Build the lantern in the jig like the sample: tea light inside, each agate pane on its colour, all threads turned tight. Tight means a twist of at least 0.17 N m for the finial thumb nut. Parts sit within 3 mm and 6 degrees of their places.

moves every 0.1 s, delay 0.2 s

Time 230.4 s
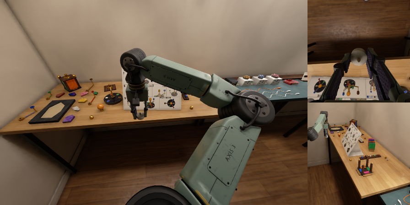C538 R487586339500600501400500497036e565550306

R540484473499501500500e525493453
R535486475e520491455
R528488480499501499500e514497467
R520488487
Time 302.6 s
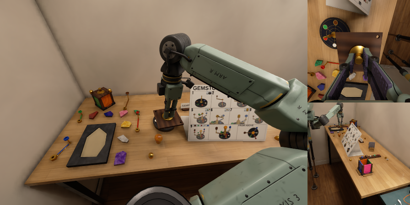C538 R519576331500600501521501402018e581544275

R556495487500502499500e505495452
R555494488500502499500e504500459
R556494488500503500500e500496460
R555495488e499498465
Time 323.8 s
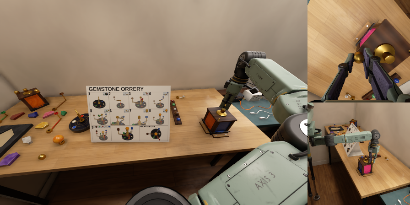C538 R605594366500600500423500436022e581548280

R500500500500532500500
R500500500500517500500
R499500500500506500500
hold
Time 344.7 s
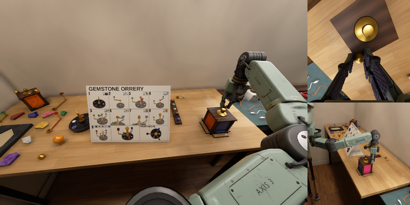C538 R605594366500600500410499543022e584558281

R500500500500516500500
R500500500500531500500
R500500500500544500500
R500500500500552500500
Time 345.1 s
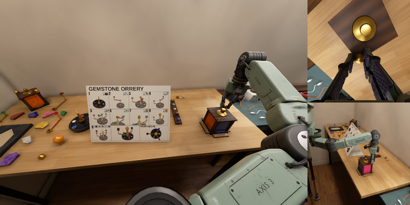C538 R605594366500600501415499553022e584558281

R500500500499556500500
R500500500500557500500
R500500500500556500500
R500500500500556500500
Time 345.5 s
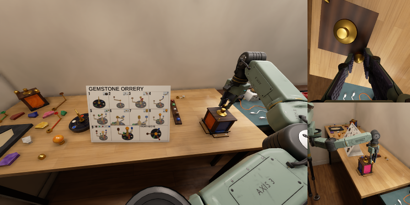C538 R605594366500600500471500596022e584556281

R500500500500556500500
R500500500500557500500
R500500500500556500500
R500500500500556500500
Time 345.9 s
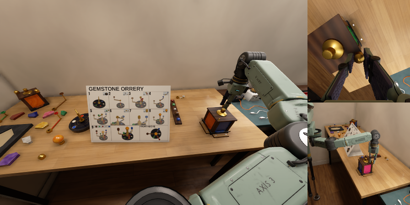C538 R605594366500600500551500586022e583555280

R500500500500556500500
R500500500500556500500
R500500500500556500500
R500500500500555500500
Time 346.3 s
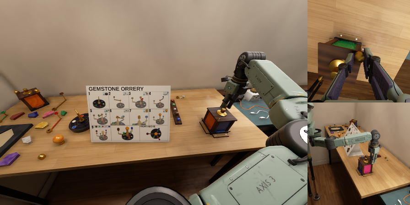C538 R605594366500600500598500522022e583553280

R500500500500556500500
R500500500500556500500
R500500500500556500500
R500500500500557500500
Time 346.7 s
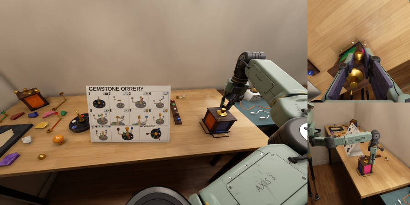C538 R605594366500600500582500443022e582551280

R500500500500557500500
R500500500500557500500
R500500500500555500500
R500500500500555500500
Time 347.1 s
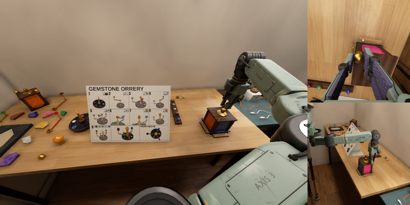C538 R605594366500600500513500401022e581548280

R500500500500557500500
R500500500500557500500
R500500500500556500500e498496497
R500500500500551500500
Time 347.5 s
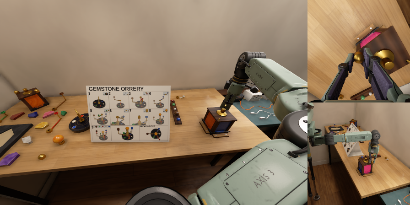C538 R605594366500600500445500416022e580546280

R500500500500539500500
R500500500500524500500
R500500500500511500500
hold
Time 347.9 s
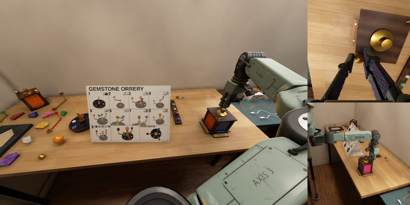C538 R605594366500600500402500482022e579544280

hold
R500500500500500500510
R500500500500500500508
hold
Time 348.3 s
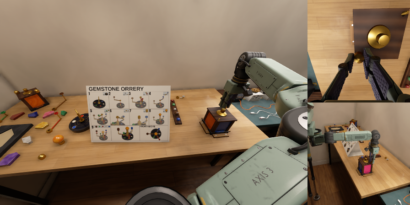C538 R605594366500600500400500492022e579543280

hold
R500500500500498500500
R500500500500489500500
R500500500500477500500
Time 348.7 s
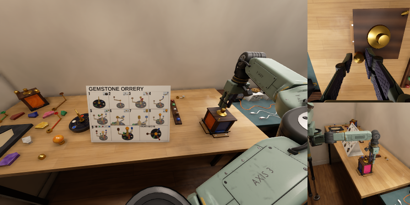C538 R605594366500600500400500492030e579543280

R500500500500463500500
R500500500500452500500
R500501500500449500500
R500500500501447500500
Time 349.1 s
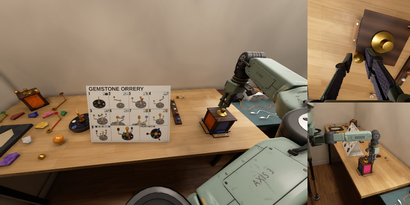C538 R605594366500600500408500461030e580544280

R500500500500446500500
R500500500500446499500
R500500500500448500500
R500500500500448500500
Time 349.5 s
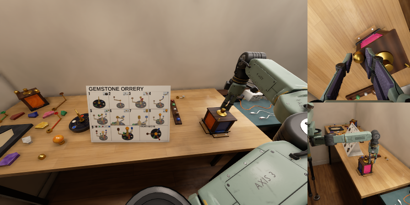C538 R605594366500600500462500408030e581547280

R500500500500447500500
R500500500500446500500
R500500500500447500500
R500500500500446500500
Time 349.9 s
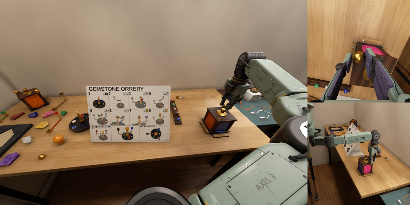C538 R605594366500600500529500404030e582550280

R500500500500448500500
R500500500500447500500
R500500500500447500500
R500501500500446500500
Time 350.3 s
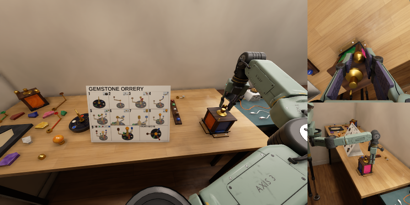C538 R605594366500600500592500462030e583552280

R500500500500447500500
R500500500500447500500
R500500500500447500500
R500500500500447500500
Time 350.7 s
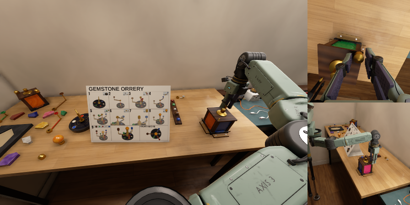C538 R605594366500600500593500538030e583554280

R500500500500448500500
R500500500500448500500
R500500500500457500500
R500500500500468500500
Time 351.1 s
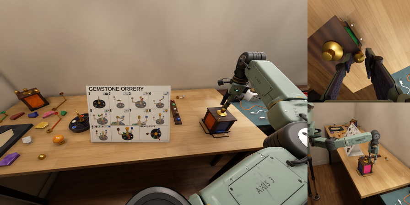C538 R605594366500600500539500592030e583556281

R500500500500483500500
R500500500500494500500
hold
hold
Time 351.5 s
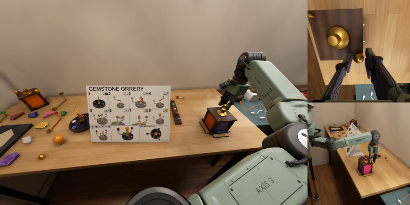C538 R605594366500600500493500600030e584556281

R500500500500501500470
hold
hold
hold
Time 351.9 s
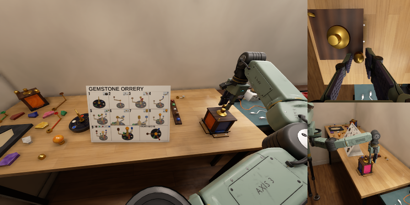C538 R605594366500600500492500600030e584556281

hold
hold
hold
hold
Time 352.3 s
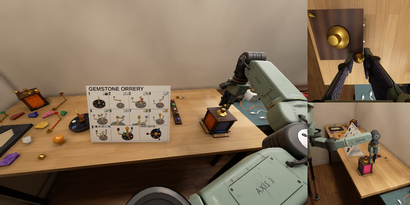C538 R605594366500600500493500600022e584556281

R500500500500501500500
R500500500500511500500
R500500500500523500500
R500500500500536500500
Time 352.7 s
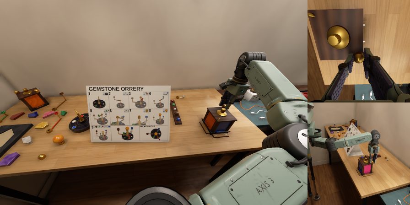C538 R605594366500600500493500600022e584556281

R500500500500545500500
R500500500500549500500
R500500500500551500500
R500500500500551500500
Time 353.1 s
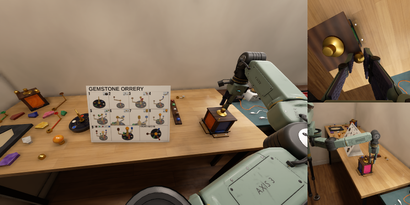C538 R605594366500600500532500595022e584556281

R500500500500551500500
R500500500500552500500
R500500500500552500500
R500500500500551500500
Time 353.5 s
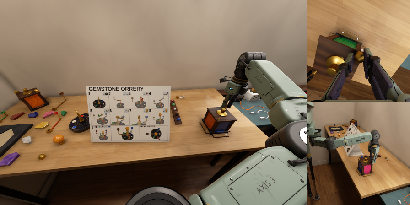C538 R605594366500600500592500540022e583554280

R500500500500551500500
R500500500500552500500
R500500500500551500500
R500500500500551500500
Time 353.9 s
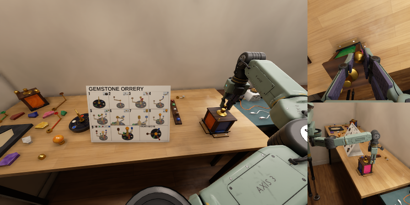C538 R605594366500600500594500466022e583552280

R500500500500551500500
R500500500500551500500
R500500500500551500500
R500500500500551500500
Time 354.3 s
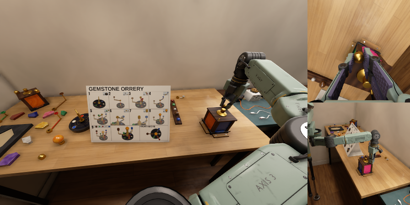C538 R605594366500600500554500416022e582550280

R500500500500551500500
R500500500500552500500
R500500500500549500500
R500500500500542500500
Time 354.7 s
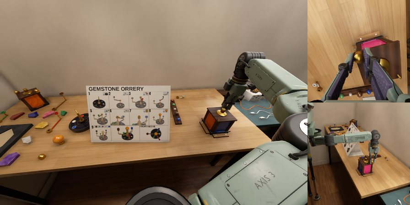C538 R605594366500600500481500402022e581547280

R500500500501530500500
R500500500501517500500
R500500500500507500500
hold
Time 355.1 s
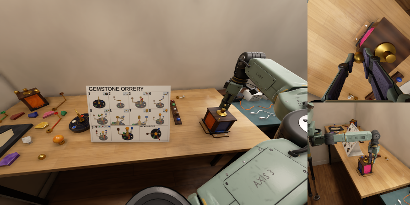C538 R605594366500600500423500436022e580545280

hold
R500500500501501500520
hold
hold
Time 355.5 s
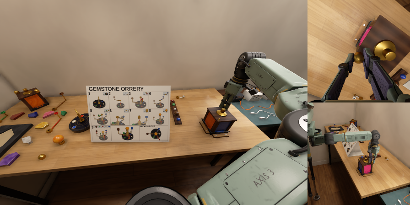C538 R605594366500600500420500440022e580545280

hold
hold
hold
R500498500
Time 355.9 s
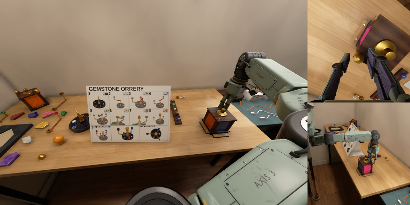C538 R605594366500600501419500441042e580545279

R500489500
R499477500
R498462500500499500500
R494453498499498500500
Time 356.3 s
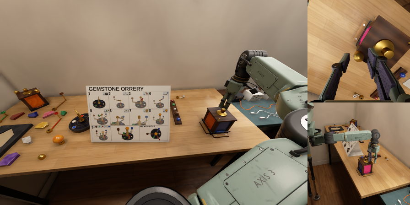C538 R605592366500600500419500441042e579544279

R483451494499495500500
R471458490500491500500
R460473486500487500500e502489480
R452487483500484500500e512504477
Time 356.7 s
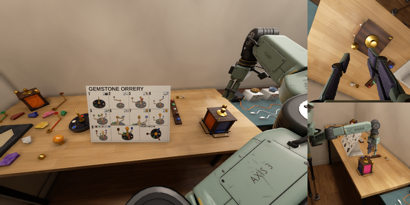C538 R600572364500600500423500437042e575537281

R449498481500483500500e515511479
R447503481499483501500e513513484
R445505481499483501500e512515489
R447506481499483501500e508510492
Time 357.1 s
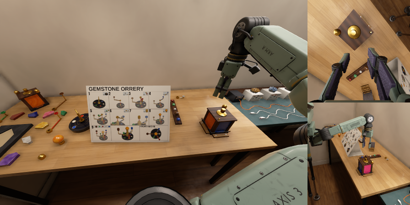C538 R579567357501600501439501421042e577536272

R446506481499483501500e505506493
R446505481500483501500
R445506482500483501500
R445507482499482501500
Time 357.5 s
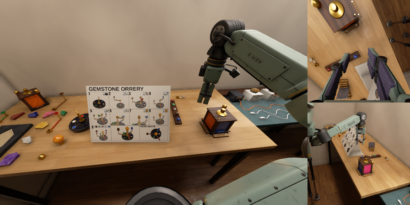C538 R557569349501600500460501408042e581539268

R445507483499482501500
R446508484499483502500
R445508484499483501500e496502517
R445508485500483501500
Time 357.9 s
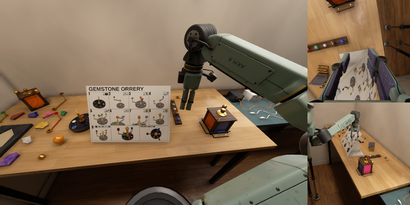C538 R537571342501600501482501402042e580539269

R445509486500483501500
R444510486499482501500
R444510486499482501500
R445511488500483501500e482500535
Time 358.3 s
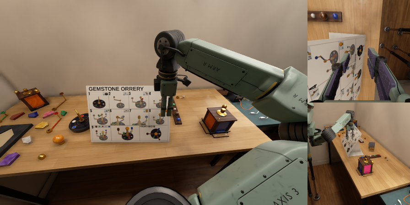C538 R510575335501600501510501401042e577538276

R445511488500483501500e480511546
R445512489499483501500e475511548
R444512490499483501500e468502542
R445512490500483501500e464499538
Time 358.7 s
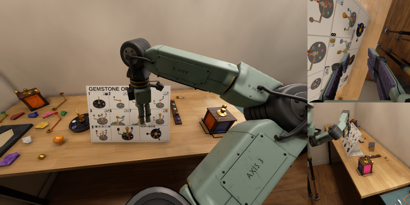C538 R487579329501600500535500406042e569538292

R446512490500483501500e461510543
R445512490500483501500e456512543
R445512490500483501500e453505534
R445512489500483501500e451500527
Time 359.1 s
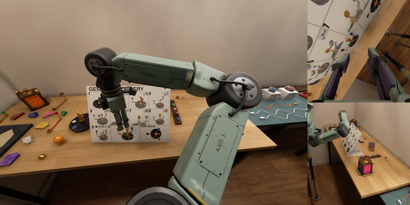C538 R464584325501600500558499418042e554539310

R446512490500483501500e448510529
R447512491500483501500e446519529
R445512491500483501500e444516523
R446511490501483501500e445508514
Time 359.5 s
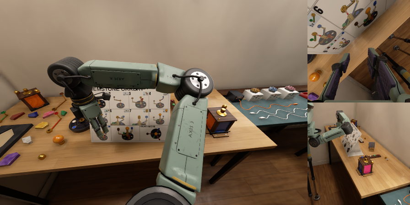C538 R440590320501600500576499436042e532542324

R446511490501483501500e445506509
R445512490500483501500
R445513491500483501500
R446512491501483501500
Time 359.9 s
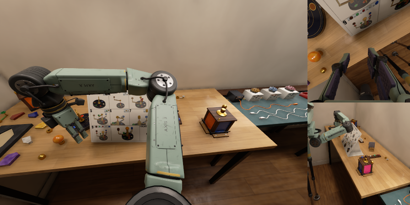C538 R420594316501600500589499454042e508547331

R446511491501483501500
R445512491500483501500
R445512491500483501500
R446512491500483501500
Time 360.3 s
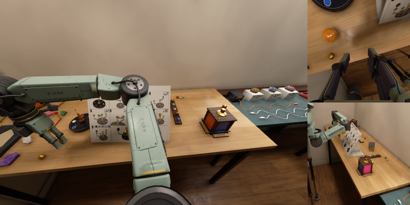C538 R397599312501600500598499478042e484550330

R454512493501486501500
R463514495501489501500
R476516497500493502500
R487518500500496502500
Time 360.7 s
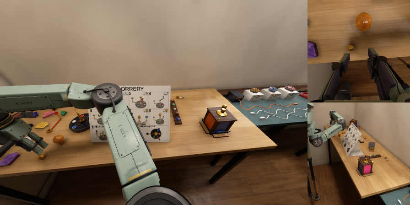C538 R373605307501600500600499504042e462554324

R496514502
R499509501
R500504501
R500501501500500500500
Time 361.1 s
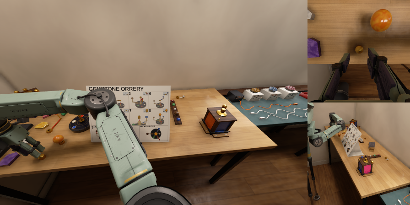C538 R368612306500600500600500509042e456558322

hold
hold
R501510502
R501520503
